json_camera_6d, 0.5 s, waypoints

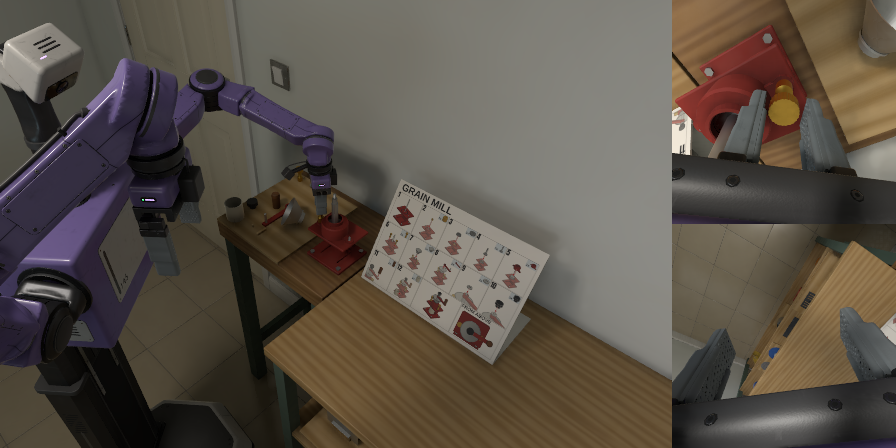R -214 21 715, 1 75 66, 7 -66 75, 94. L -43 -52 1472, 1 75 66, -14 -65 75, 33. Base. Camera 1085, -1 -75 -66
{"right": {"position": [-0.214, 0.021, 0.715], "rotation": [-0.998, -0.038, 0.056, 0.067, -0.655, 0.752], "gripper": 0.094}, "left": {"position": [-0.043, -0.052, 1.472], "rotation": [-0.990, 0.098, -0.103, -0.142, -0.649, 0.748], "gripper": 0.033}, "base": [0.000, 0.000, 0.000]}

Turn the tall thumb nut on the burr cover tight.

{"right": {"position": [-0.214, 0.021, 0.714], "rotation": [-0.998, -0.038, 0.055, 0.067, -0.656, 0.752], "gripper": 0.094}, "left": {"position": [-0.043, -0.051, 1.472], "rotation": [-0.268, 0.634, -0.726, -0.964, -0.173, 0.205], "gripper": 0.033}, "base": [0.000, 0.000, 0.000]}
